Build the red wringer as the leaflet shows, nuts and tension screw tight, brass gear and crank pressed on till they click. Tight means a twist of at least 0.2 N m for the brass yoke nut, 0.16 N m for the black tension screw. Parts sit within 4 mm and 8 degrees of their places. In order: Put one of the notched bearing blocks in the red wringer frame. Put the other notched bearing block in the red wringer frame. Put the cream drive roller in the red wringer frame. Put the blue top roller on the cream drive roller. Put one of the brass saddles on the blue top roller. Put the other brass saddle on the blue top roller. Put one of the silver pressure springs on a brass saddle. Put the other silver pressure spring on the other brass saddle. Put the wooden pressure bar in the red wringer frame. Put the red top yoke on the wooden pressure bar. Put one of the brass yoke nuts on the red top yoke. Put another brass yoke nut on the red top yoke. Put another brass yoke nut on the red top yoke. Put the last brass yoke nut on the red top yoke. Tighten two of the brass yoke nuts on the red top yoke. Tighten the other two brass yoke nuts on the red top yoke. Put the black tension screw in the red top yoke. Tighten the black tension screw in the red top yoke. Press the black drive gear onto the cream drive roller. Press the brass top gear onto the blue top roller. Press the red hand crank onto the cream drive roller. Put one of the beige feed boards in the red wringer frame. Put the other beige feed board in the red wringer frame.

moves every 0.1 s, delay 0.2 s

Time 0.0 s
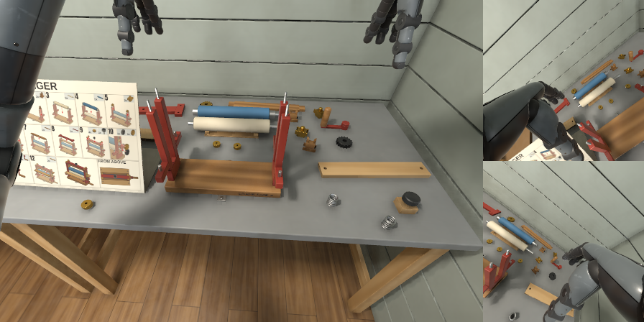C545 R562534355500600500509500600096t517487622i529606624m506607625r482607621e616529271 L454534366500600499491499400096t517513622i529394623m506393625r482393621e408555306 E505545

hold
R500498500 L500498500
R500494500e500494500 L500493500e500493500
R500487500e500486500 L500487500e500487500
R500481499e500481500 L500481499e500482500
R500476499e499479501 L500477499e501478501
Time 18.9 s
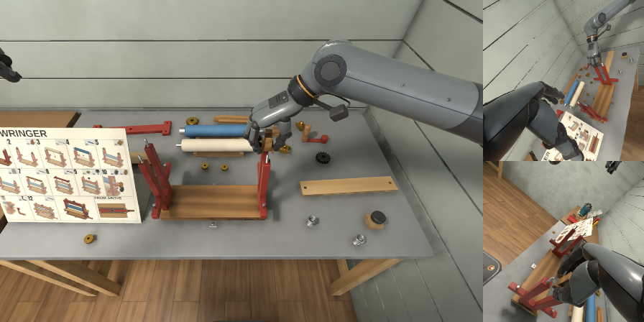C551 R515598342499600499400499496023t516523624i525563625m506563624r486562621e609553291 L413540310500600500443500418096t517513622i529394623m506393625r482393621e374561242 E500550

hold
hold
R500503499499500499500
R500507499
R499507499
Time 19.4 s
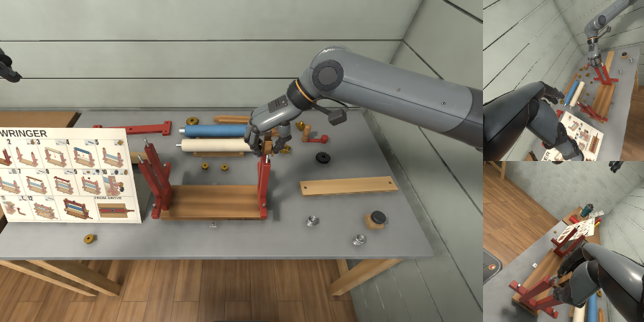C551 R515600342499600499400499495023t516523624i525563625m506563624r486562621e608553291 L413540310500600500443500418096t517513622i529394623m506393625r482393621e374561242 E500550

R500506500499499500500
R500505500
R500504500500500500500
R500503499
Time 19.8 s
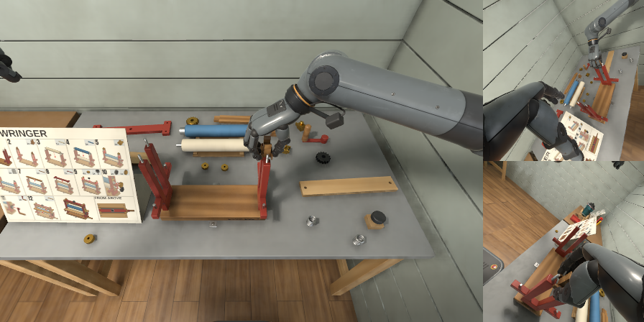C551 R515603342500600498400500494023t516523623i525563625m506563624r486562621e608555291 L413540310500600500443500418096t517513622i529394623m506393625r482393621e374561242 E500550

R500503499
R500502500
hold
hold
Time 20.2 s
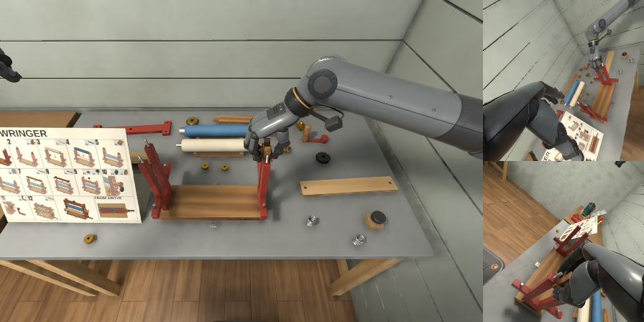C551 R515605342500600498400500494023t516523623i525563625m506563624r486562621e608556291 L413540310500600500443500418096t517513622i529394623m506393625r482393621e374561242 E500550

hold
R500506500
R500511500e500501500
R500510499502500500500
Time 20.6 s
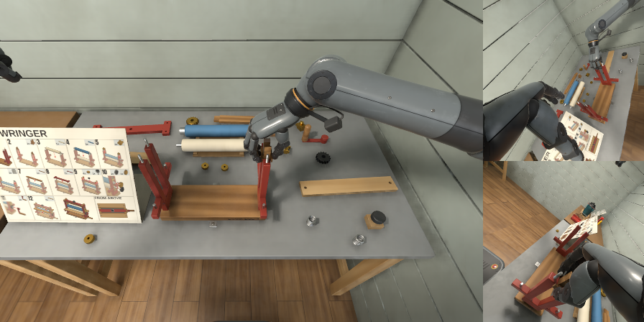C551 R515606342500600498400500494023t516523623i525563625m506563624r486562621e608556291 L413540310500600500443500418096t517513622i529394623m506393625r482393621e374561242 E500550

R500506499505500500500
R500504498508500500500
R501504498511500500500
R501504497514500500500
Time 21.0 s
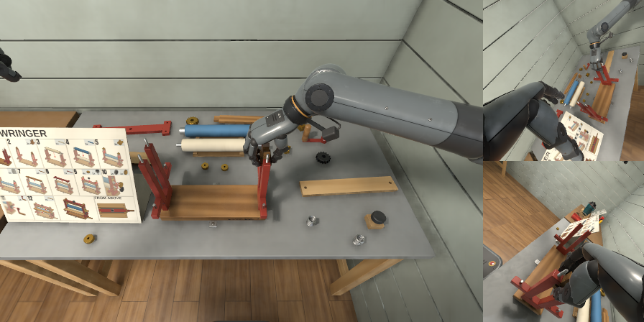C551 R515609342500600505400501494023t516523623i525563625m506563624r486562621e609556290 L413540310500600500443500418096t517513622i529394623m506393625r482393621e374561242 E500550

R501505497516500500500
R501506497518500500500
R500506496518500500500
R500506496518500500500t501513497
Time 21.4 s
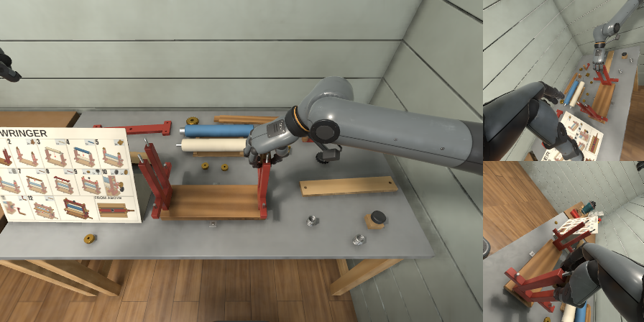C551 R515611341500596528400502495023t515524623i525563625m506563624r486560620e614556284 L413540310500600500443500418096t517513622i529394623m506393625r482393621e374561242 E500550

R500507496518500500500
R500506496518500500500
R500506496518499500500
R500507496518499500500
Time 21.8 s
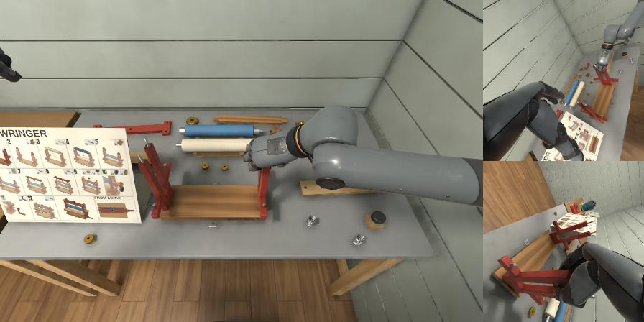C551 R515613341500585553400503496023t514524623i525563625m506563624r486559620e617561277 L413540310500600500443500418096t517513622i529394623m506393625r482393621e374561242 E500550

R500509496518500500500
R500515497514500500500
R500523498509500499500
R500533499505500499500
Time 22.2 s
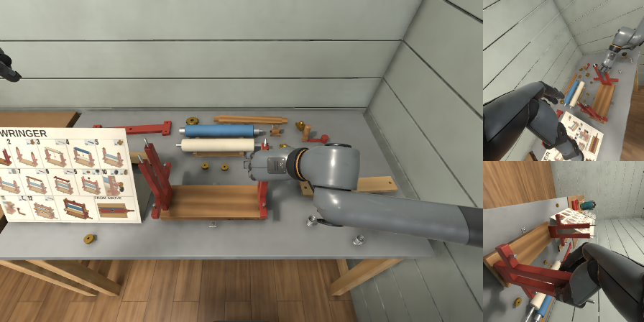C551 R514616340499569572400503496022t514524623i525563625m506561623r486560621e618573270 L413540310500600500443500418096t517513622i529394623m506393625r482393621e373561242 E500550

R501540499t503513498
R501543499
R501543499
R500539499
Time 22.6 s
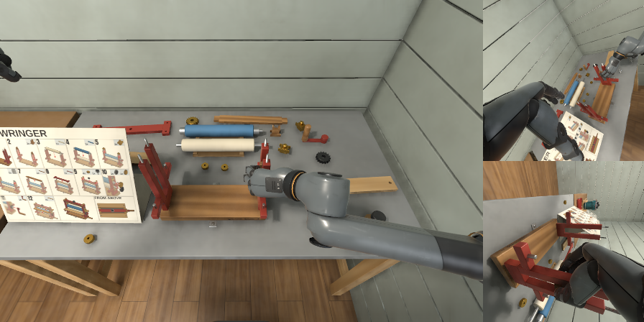C551 R515632340500565576400504496022t514524623i525563625m506561624r486560620e616584264 L413540310500600500443500418096t517513622i529394623m506393625r482393621e374561242 E500550

R500533499
R501526499
R501520499
R500514499t504513498
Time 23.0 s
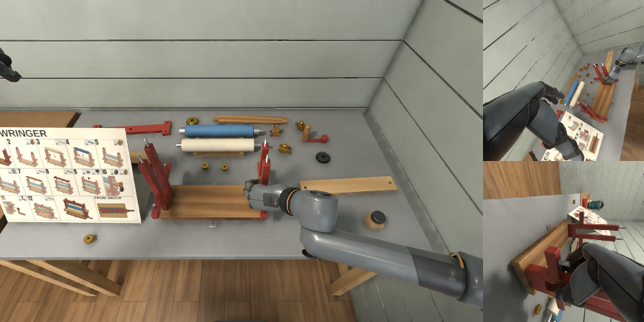C551 R515646340500565576400504496022t514524624i525563625m506561624r486559620e612593260 L413540310500600500443500418096t517513622i529394623m506393625r482393621e373561242 E500550

R500511499t503510498i500494498m500498499
R501507499t501504500i500498500m500499500
R501505499t500500499i500501500m500501500r500501500
Rt500499500i500502500m500502500r500502500
